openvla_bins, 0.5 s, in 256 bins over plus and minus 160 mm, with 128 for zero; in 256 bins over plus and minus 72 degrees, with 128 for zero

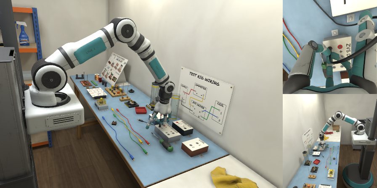R 116 180 1210, -11 89 44, 80 34 -50, 3, tips 0 -10 132, 102 -33 138, 6 7 132, -6 7 132, -94 -30 142. Base. Camera 665, 7 -93 -36

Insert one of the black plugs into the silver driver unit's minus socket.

126 101 112 128 127 128 48 128 117 131 133 126 123 136 138 131 121 138 130 120 125 122 128 128 128
